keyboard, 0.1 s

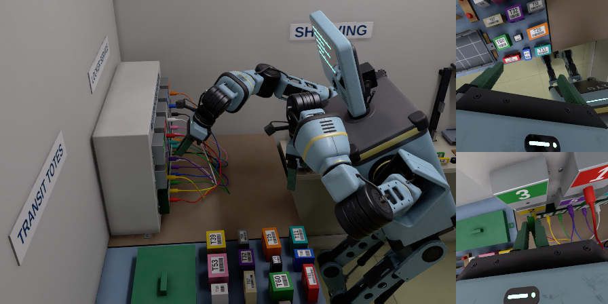R -157 772 1236, -57 82 -5, -7 1 100, 14. L 189 722 1031, 0 100 0, 41 0 91, 110. Base. Camera 1056, 0 53 85, 100 1 0

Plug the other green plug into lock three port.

R> a6 s1 x14
